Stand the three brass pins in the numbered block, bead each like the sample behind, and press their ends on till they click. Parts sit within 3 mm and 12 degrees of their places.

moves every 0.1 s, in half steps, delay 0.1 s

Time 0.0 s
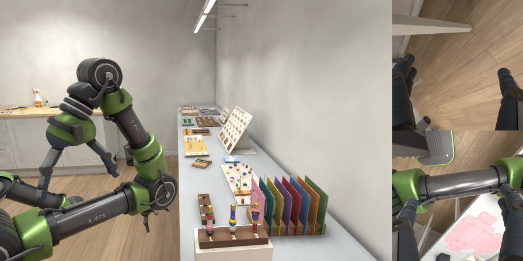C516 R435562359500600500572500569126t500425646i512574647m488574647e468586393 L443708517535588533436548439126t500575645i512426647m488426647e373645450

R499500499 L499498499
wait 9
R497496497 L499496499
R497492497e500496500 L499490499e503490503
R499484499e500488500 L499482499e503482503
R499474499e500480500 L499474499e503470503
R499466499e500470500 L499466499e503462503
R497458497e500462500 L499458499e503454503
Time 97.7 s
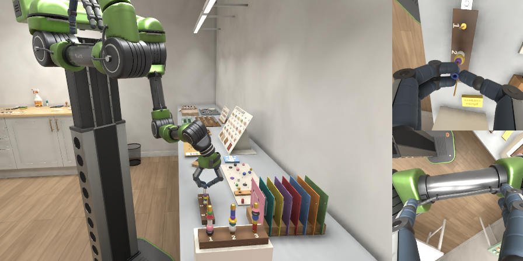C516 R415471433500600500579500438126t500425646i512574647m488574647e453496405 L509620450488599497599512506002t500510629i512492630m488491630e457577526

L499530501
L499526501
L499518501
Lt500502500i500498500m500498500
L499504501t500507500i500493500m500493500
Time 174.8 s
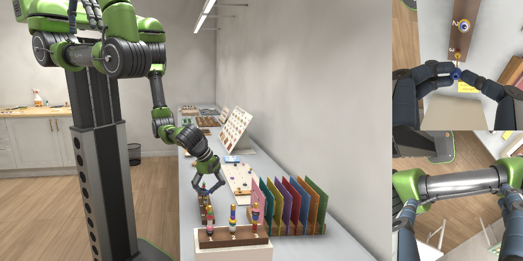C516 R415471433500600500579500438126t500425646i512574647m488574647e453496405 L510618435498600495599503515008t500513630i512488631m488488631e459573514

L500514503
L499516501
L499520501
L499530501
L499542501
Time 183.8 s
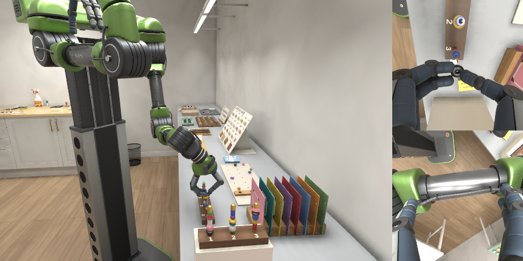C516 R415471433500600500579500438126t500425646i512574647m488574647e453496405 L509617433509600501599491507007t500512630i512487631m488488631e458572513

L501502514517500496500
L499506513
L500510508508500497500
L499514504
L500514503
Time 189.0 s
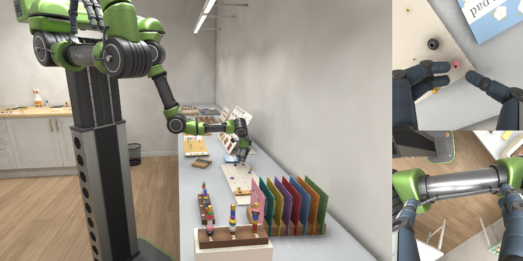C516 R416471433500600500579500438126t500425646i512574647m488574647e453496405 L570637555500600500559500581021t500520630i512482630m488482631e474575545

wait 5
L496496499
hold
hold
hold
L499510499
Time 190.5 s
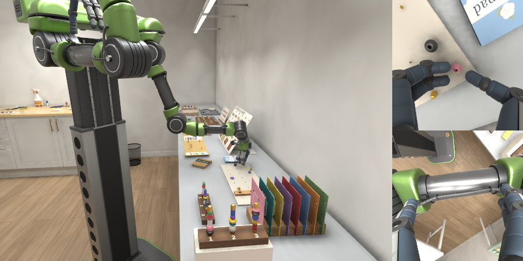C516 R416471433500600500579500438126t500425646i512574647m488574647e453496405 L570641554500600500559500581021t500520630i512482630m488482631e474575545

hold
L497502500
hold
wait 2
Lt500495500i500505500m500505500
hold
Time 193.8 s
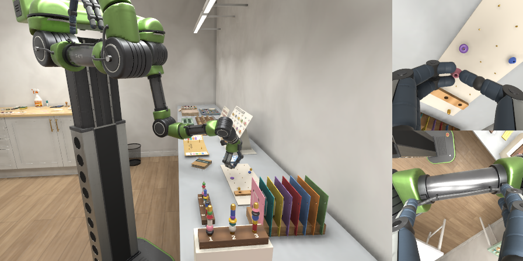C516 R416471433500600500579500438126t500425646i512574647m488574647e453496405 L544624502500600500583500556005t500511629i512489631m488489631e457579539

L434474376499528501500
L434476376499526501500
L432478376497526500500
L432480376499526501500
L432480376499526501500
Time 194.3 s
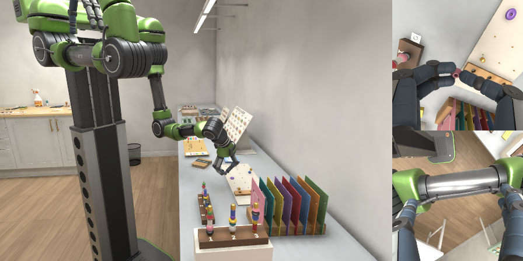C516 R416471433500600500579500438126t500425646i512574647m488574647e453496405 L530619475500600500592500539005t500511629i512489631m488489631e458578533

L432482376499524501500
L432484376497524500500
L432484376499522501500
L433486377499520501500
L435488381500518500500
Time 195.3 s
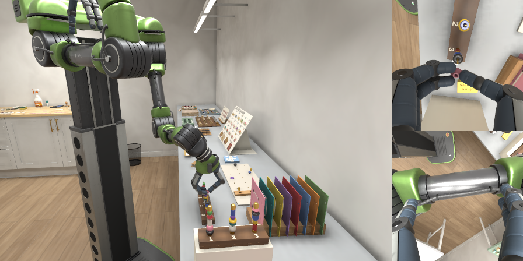C516 R415472433500600500579500438126t500425646i512574647m488574647e453496405 L509616434500600500599500516005t500511629i512489631m488489631e460571511

hold
hold
hold
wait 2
L500498506
hold
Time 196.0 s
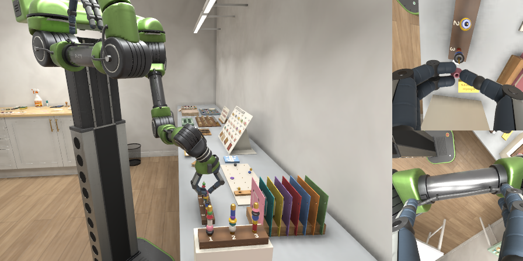C516 R415472433500600500579500438126t500425646i512574647m488574647e453496405 L509616433499600500599501515005t500511630i512489631m488490631e460571511

hold
hold
hold
L500504506498500487500
L502508510496500478500
L501512511496500478500
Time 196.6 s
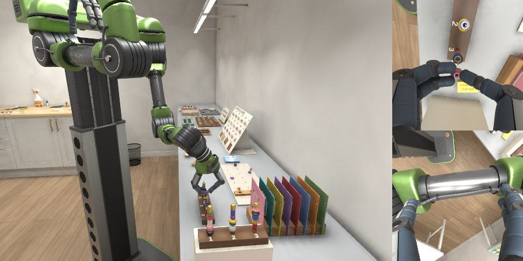C516 R415472433500600500579500438126t500425646i512574647m488574647e453496405 L509617434505600499599495515005t500511630i512489631m488490631e459572513

L500512508
L499512504
L500514500t500498498
L500516500
L500518500
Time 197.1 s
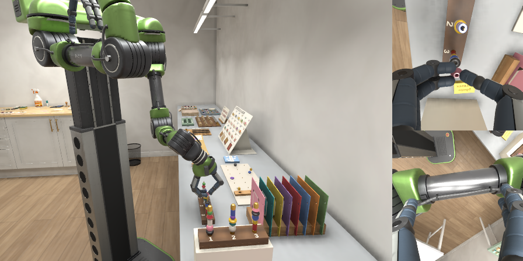C516 R415471433500600500579500438126t500425646i512574647m488574647e453496405 L510620435511599498598490516005t500511630i512489631m488490631e457573514

L499520501
L497520503
L499518504
L500514503t500499500m500502499
Li500501500m500501500
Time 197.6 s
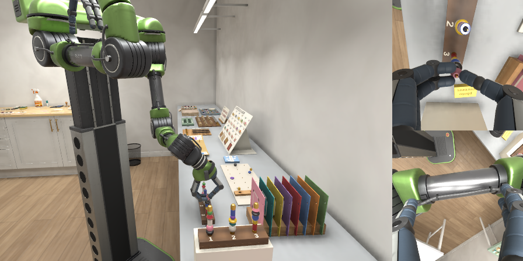C516 R415471433500600500579500438126t500425646i512574647m488574647e453496405 L510624435511599498598490516005t500511629i512489631m488490631e457573515

Lt500501500i500499500m500499500
Lt500502500i500498500m500498500
Lt500504500i500496500m500496500
Lt500505500i500495500m500495500
Lt500507500i500493500m500493500
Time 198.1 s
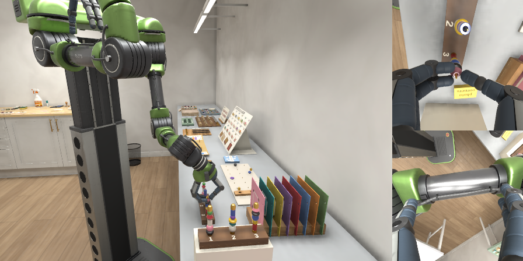C516 R415472433500600500579500438126t500425646i512574647m488574647e453496405 L510625435511599498598490515010t500514629i512487631m488487631e457573515

Lt500506500
hold
hold
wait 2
L497472503
L502446507500498500500t500497500i500503500m500503500
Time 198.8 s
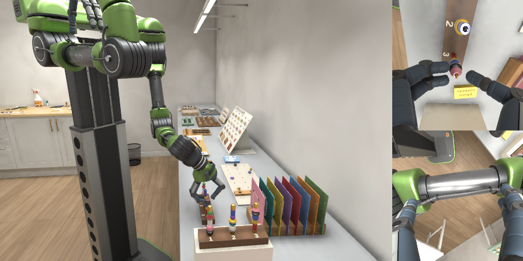C516 R415472433500600500579500438126t500425646i512574647m488574647e453496405 L510625435511599498598490515023t500520630i512481631m488481631e457573515

L518440530500488500500t500495497i500504498m500505498
L540454560501474501500t500498500i500502500m500502500
L558474585500460503500t500493496i500505497m500506497
L566486597500454503500t500501502i500500501m500499501
L569494603500452503500t500501501m500499500
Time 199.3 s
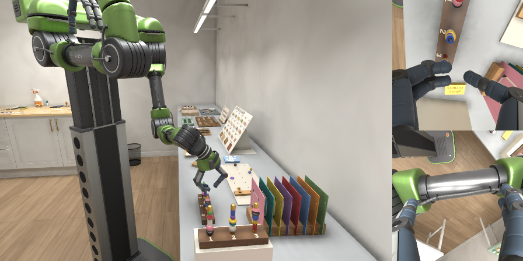C516 R415472433500600500579500438126t500425646i512574647m488574647e453496405 L515616442510599500596490527015t500516628i512484630m488484630e458574517

L567498601500452503500
L567502599500450503500
L567506599500450503500
L567508599500450503500
L566510597500452503500
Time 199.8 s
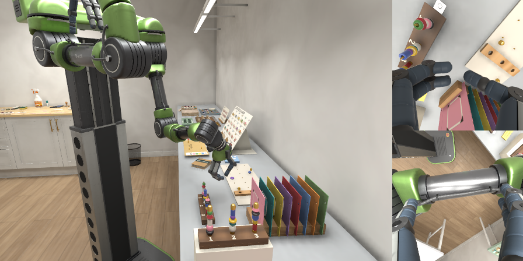C516 R415471433500600500579500438126t500425646i512574647m488574647e453496405 L531616466507600502578493562017t500517629i512484631m488484630e463575523

L564512596500452503500
L564516596500452503500
L564518596499450501500
L564518596499450501500
L564520596500450500500
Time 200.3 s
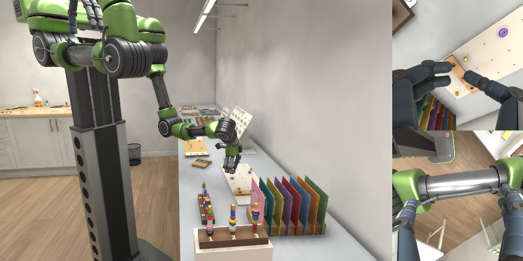C516 R416471433500600500579500438126t500425646i512574647m488574647e453496405 L543619484504600503554496584017t500517629i512484631m488484630e468575526

L566520594500452500500
L564524596499452501500
L566524597499452501500
L567526599497450500500
L567526599497450500500
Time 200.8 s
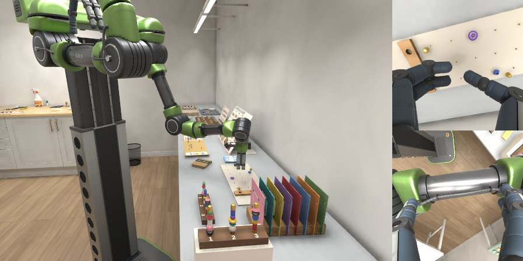C516 R416471433500600500579500438126t500425646i512574647m488574647e453496405 L558624507501600503518497598017t500517629i512484631m488484630e480572530

L569528600497452500500
L567528601497452500500
L569530603499452499500
L566530600499454499500
L551534578499464499500
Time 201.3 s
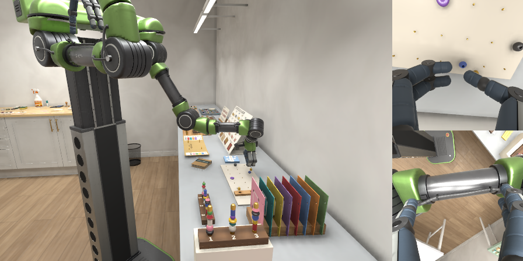C516 R416471433500600500579500438126t500425646i512574647m488574647e453496405 L573631528500600500482499598017t500517629i512484631m488484630e495565534

L532534554500476500500
L514526526500488500500
hold
hold
hold
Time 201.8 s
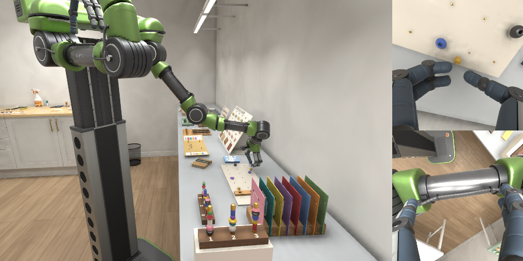C516 R416471433500600500579500438126t500425646i512574647m488574647e453496405 L579637537500600500468500595017t500517629i512484631m488484630e502560536

hold
hold
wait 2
L496496499
hold
hold
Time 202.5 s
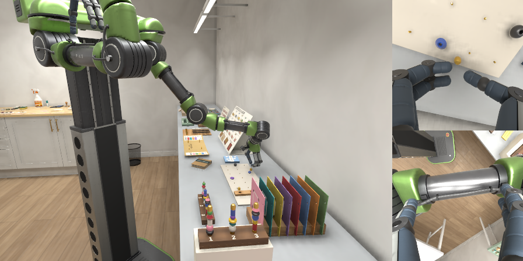C516 R416471433500600500579500438126t500425646i512574647m488574647e453496405 L579637537500600500468500595017t500517629i512484631m488484630e502561536

hold
L496510499
L496524499
L496534499
L497532500
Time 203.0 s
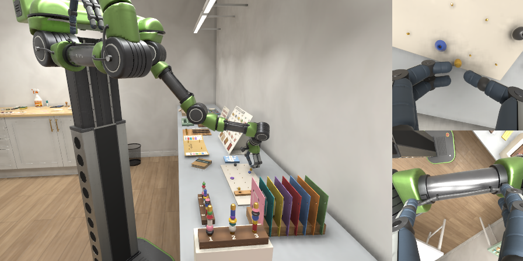C516 R416471433500600500579500438126t500425646i512574647m488574647e453496405 L578640537500600500468500595017t500517629i512484631m488484630e502560536

L497526500
L497516500
hold
L497500500
hold
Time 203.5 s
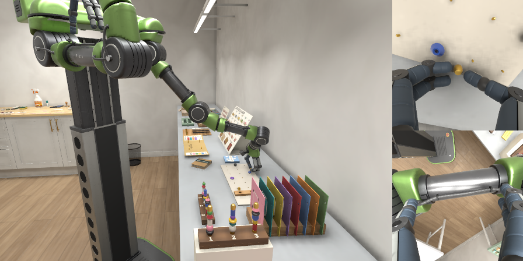C516 R416471433500600500579500438126t500425646i512574647m488574647e453496405 L578644537500600500468500595017t500517629i512484631m488484630e504559536

L497498500
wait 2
Lt500496500i500505500m500505500
hold
Lt500495500i500505500
Lt500495500i500505500m500505500
Lt500495500i500505500m500505500
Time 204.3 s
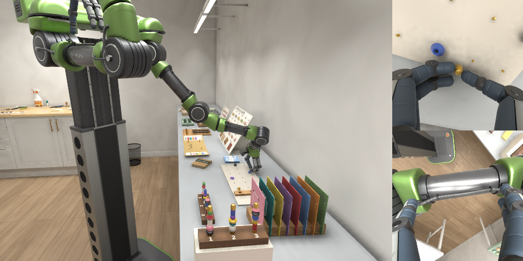C516 R416471433500600500579500438126t500425646i512574647m488574647e453496405 L579644537500600500468500595007t500512629i512489631m488489630e504559536

Lt500501500i500500499
Li500500499m500505500
Lt500499499i500502499m500499500
Lm500499500
Lt500497500
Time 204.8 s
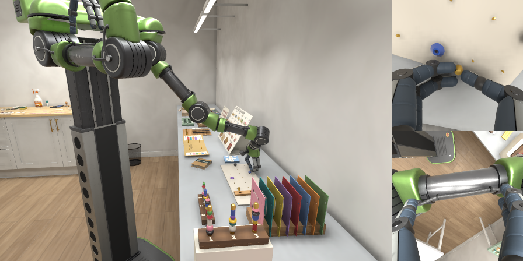C516 R416471433500600500579500438126t500425646i512574647m488574647e453496405 L579644537500600500468500595005t500512629i512489631m488492630e504559536

hold
hold
hold
L497478500
L494458495500502500500
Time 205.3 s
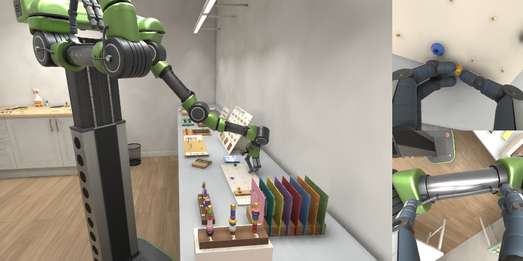C516 R416471433500600500579500438126t500425646i512574647m488574647e453496405 L578643537500600500468500595004t500511630i512489632m488492630e504559536

L479448473500512500500
L458450445500524500500
L441456419500536500500
L430460404500544500500
L427464399500548500500
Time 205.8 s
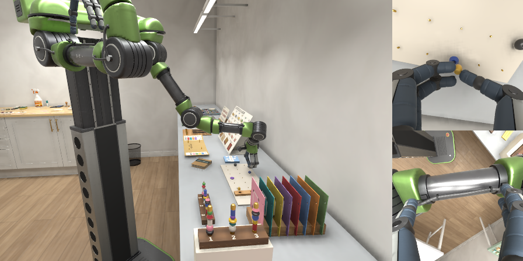C516 R416471433500600500579500438126t500425646i512574647m488574647e453496405 L571634525500600500486500599004t500511630i512489632m488492630e491567533

L427468399500548500500
L429470400500548500500
L430470401500548500500
L432472403500550500500
L432474403499550501500
